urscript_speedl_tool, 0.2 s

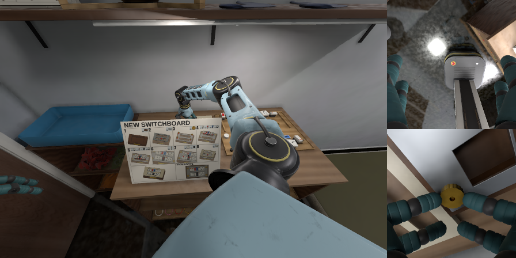R -43 582 628, 5 100 8, -88 0 47, 20, tips 19 -17 109, 19 19 109, -19 14 107, -19 -14 107. L -464 355 76, 0 100 0, 58 0 81, 112, tips 19 66 131, 19 -66 131, -19 -66 131, -19 66 131. Base. Head -54 46. Camera 625, 0 72 70, 100 0 0

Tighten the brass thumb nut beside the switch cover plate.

speedl(in_tool([0.003, 0.017, -0.001, -0.08, -0.02, -0.79]), a=5) # right
rq_move(197) # right
set_thumb([0.000, -0.017, 0.002]) # right
set_index([0.000, 0.017, 0.000]) # right
set_middle([0.000, 0.022, -0.005]) # right
set_ring([0.000, -0.022, -0.005]) # right
speedl(in_tool([0.000, 0.000, 0.000, 0.00, 0.00, 0.00]), a=5) # left
rq_move(0) # left
set_thumb([0.000, 0.000, 0.000]) # left
set_index([0.000, 0.000, 0.000]) # left
set_middle([0.000, 0.000, 0.000]) # left
set_ring([0.000, 0.000, 0.000]) # left
set_base([0.000, 0.000, 0.00])
set_head([0.00, 0.00])
